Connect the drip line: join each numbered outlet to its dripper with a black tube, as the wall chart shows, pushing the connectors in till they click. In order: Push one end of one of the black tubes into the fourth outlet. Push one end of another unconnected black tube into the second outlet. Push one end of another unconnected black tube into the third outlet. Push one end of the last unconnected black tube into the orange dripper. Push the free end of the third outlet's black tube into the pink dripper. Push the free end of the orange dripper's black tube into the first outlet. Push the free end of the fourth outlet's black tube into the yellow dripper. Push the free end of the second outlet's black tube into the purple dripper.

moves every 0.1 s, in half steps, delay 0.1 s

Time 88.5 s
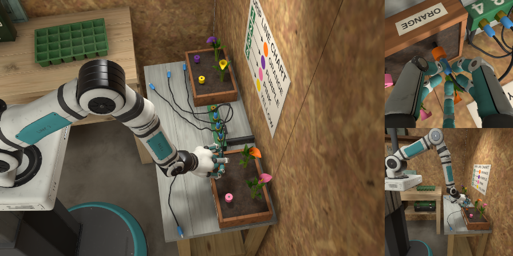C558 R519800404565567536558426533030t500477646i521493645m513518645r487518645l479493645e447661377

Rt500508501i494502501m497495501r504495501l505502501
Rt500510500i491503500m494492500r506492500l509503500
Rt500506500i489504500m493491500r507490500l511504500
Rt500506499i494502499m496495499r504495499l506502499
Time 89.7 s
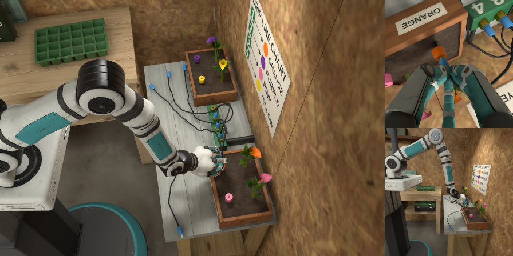C558 R519800404565567536558425532011t500488647i510497646m508511648r492511647l489497646e447661377

R498516499
R498520499
R498522499
R497522498
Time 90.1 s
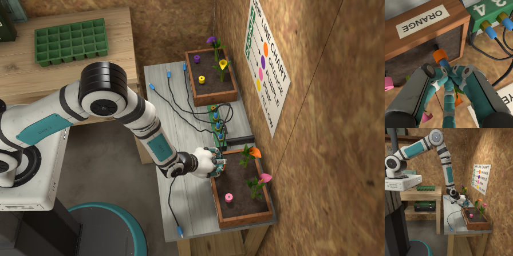C558 R519802404565566537558425532009t500490645i509498645m508511648r493511647l491498645e448663377

R497528498m494491494
R497528498
hold
hold
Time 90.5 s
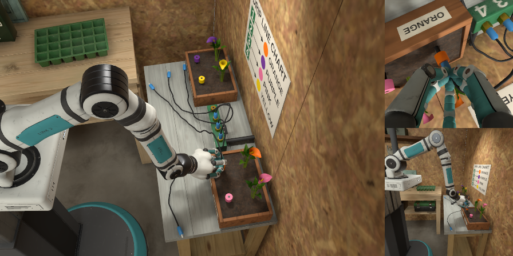C558 R519803403566565537557424532010t500491645i509501644m508513648r493513647l491500645e449665377

hold
R499512502t500500499i497498499m496491495r504492495l503498498
R499502502t500490501i507494501m502500498r497500498l493494501
R497500498t500480502i519491502m509510499r490511499l482491502
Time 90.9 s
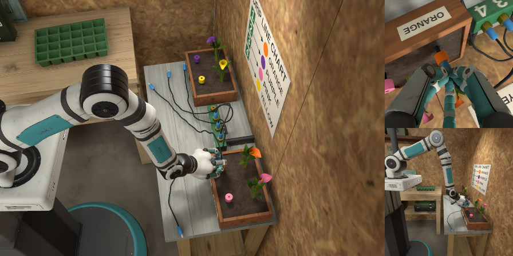C558 R519803403566566537557424532011t500490645i509500644m508513648r492513647l490499645e449664377

R488496493t500483501i522491502m511514499r488514500l479491502
R458482476t500484501m511514500r489514501l482494502
R428466460499498502500m506508500r494508501l490497501
R420458455489490507500r498503500
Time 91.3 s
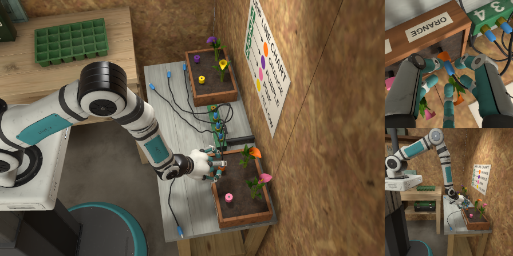C558 R513801400565567536558426533047t500470647i529491646m519526646r481526647l470490647e447661376

R428458460476480516500
R441468463468474520500
R450480459463470522500
R456492454460470520500
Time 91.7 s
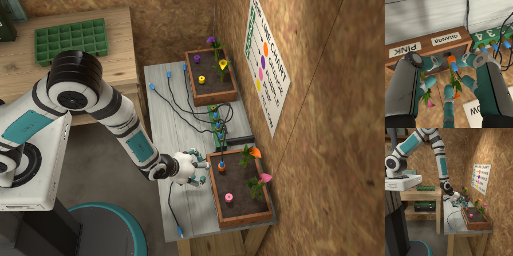C558 R498794392551580532559440554051t500467647i532490646m520527646r480527647l468490647e438647371

R460498451456470517500
R463502453456470517500
R465506454455468519500
R467514451451466519500
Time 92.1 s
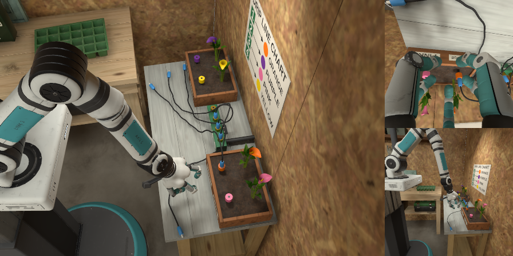C558 R489794381535593514550469581051t500467647i532490646m520527646r480527647l468490647e431641370

R470522450446464518500
R469528452446464518500
R474526458450466516500
R482526465457468513500
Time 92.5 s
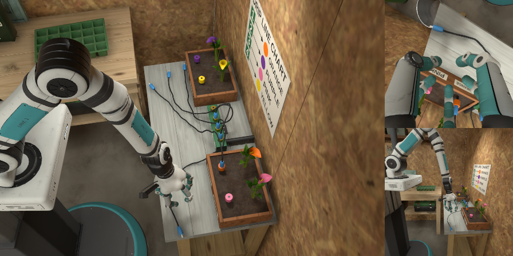C558 R482799370522597486527508596051t500467647i532490646m520527646r480527647l468490647e432642374

R485528472461470513500
R484530473462470512500
R484532476463470510500
R487534480463470510500
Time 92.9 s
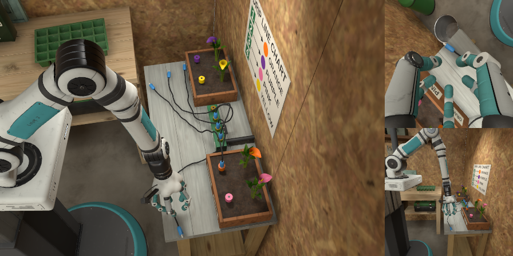C558 R479805364519591463503537593051t500467647i532490646m520527646r480527647l468490647e438649380

R487536483463468510500
R488538485464468508500
R489540488465466507500
R489538491468468506500
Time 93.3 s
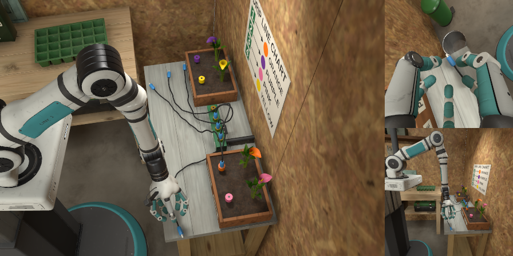C558 R477813360524580445479560577051t500467647i532490646m520527646r480527647l468490647e445661388

R494522494481480504500
hold
hold
hold
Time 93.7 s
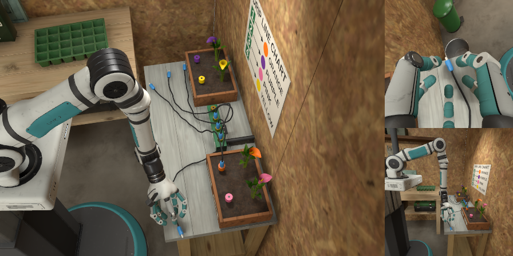C558 R476817359529574439468568566051t500467647i532490646m520527646r480527647l468490647e448670394

hold
R512516481500504500500
R524534465500506500500
R531542458500508500500
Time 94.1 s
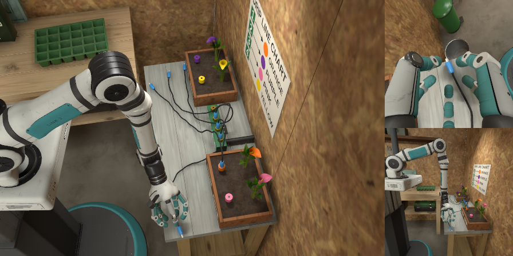C558 R478820357528573438470568567051t500467647i532490646m520527646r480527647l468490647e449671393

R529540461500508500500
R516532475
R504524490t500502500i499500500m499499500r501499500l503501500
R498516499t500506500i495501500m497496500r503496500l506502500
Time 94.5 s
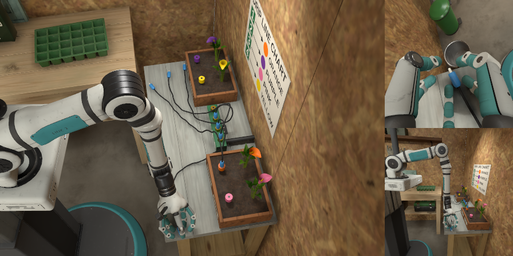C558 R483828350525574437472568568051t500467647i532490646m520527646r480527647l468490647e454680387

R497508501t500509499i492502500m495494500r505494500l509503499
R498508499t500511500i490503501m494493501r506493501l511503500
R499508497t500511500i489504500m493493501r507492501l511503500
R498506496t500511500i488504500m493492501r507492501l512504500
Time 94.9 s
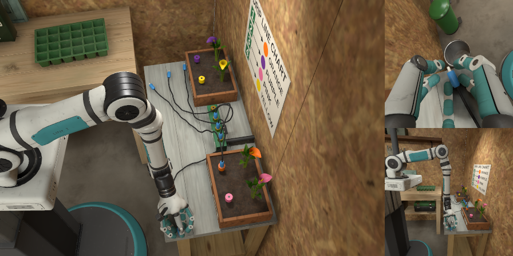C558 R483830350525574437472568568031t500477647i524492647m515518646r485518646l477493647e455683387

R498506496t500504500i493503499m499501500r502501500l504501499
R497506498t500501498i496501497m496499497r504499497l504501497
R497506498t500503496i493502494m492496494r508496494l507503494
R497508498t500508493i488504490m488491491r512491491l513504490
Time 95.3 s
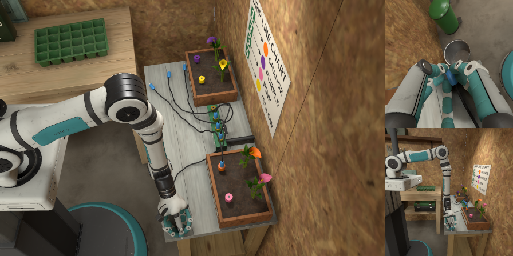C558 R483831350525573437472568568020t500483646i515495645m514512645r486512645l485495645e455684387

R498506499t500508495i490503493m489492493l511504492
Rt500505497l507503495
hold
R498502496r510495494
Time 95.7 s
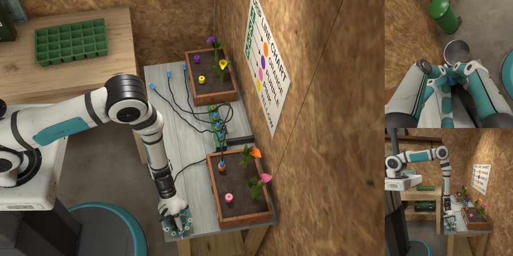C558 R483832350525574437472568568013t500488642i510496641m514509643r487509643l491497641e455685387

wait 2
R498494496
R498478496
R498452499505508496500
R502428501515518491500
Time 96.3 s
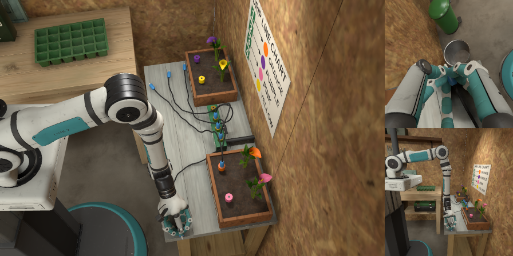C558 R483830350525574437472568568014t500488642i510496641m514509643r487509643l491497641e455683386

R506424501526526488500
R508434503533534488500
R510444504537538486500
R515448507538538484500
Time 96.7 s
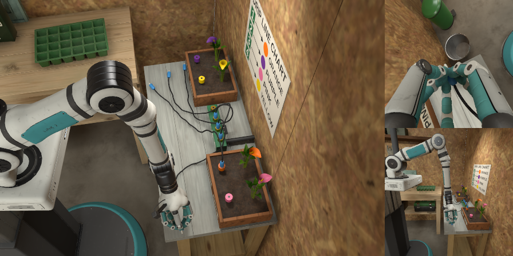C558 R484816351521582447491556582014t500488642i510496641m514509643r487509643l491497641e449665381

R516450508538536484500
R518454509539534482500
R521458511539534482500
R525460513539534482500
